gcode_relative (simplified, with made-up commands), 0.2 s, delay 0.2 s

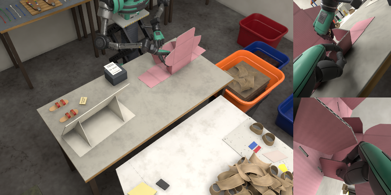R 520 -109 63, 71 -6 -70, 7 100 -1, 0, tips 15 40 124, 17 52 126, 6 45 63, -10 43 56, -22 42 51. L 314 -14 28, 33 -22 -92, -77 50 -40, 0, tips 33 -78 95, 28 -110 121, 5 -40 64, -10 -38 58, -22 -38 54. Base. Camera 1417 -1198 1341, -47 45 -76, 69 72 1

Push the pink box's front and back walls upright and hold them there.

T2 G91 G1 X15.9 Y-2.2 Z5.3 A-0.3 B0.2 C1.4 S0.0
